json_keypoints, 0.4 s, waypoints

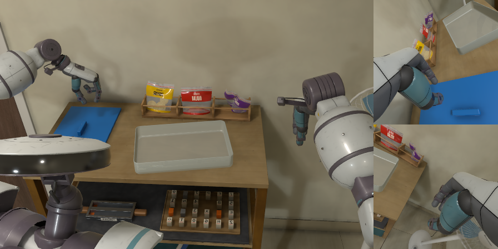R 740 -423 228, 0 0 -100, 98 20 0, 31, tips 22 32 153, 30 84 155, 6 83 154. L 824 416 142, 1 0 -100, -57 82 0, 13, tips 22 -35 153, 23 -82 154, 9 -54 93. Camera -256 -485 947, 75 33 -58, 38 -93 -4
{"right": {"points": [740.4, -423.9, 347.5, 715.2, -428.5, 227.6, 764.8, -418.3, 227.5], "thumb": [21.7, 32.5, 153.5], "index": [30.1, 83.6, 154.7], "middle": [5.7, 83.4, 154.3]}, "left": {"points": [823.0, 415.4, 261.8, 814.4, 429.1, 141.8, 833.3, 402.0, 141.8], "thumb": [21.6, -34.6, 153.1], "index": [22.9, -81.8, 154.4], "middle": [8.8, -54.2, 93.0]}}

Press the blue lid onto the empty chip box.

{"right": {"points": [740.5, -423.9, 347.6, 715.2, -428.5, 227.7, 765.0, -418.3, 227.6], "thumb": [21.6, 32.7, 153.4], "index": [30.1, 83.7, 154.7], "middle": [5.7, 83.4, 154.2]}, "left": {"points": [768.9, 453.5, 234.4, 763.7, 469.4, 114.4, 772.8, 437.7, 114.4], "thumb": [21.7, -34.8, 153.2], "index": [22.8, -81.8, 154.4], "middle": [8.7, -53.9, 92.6]}}
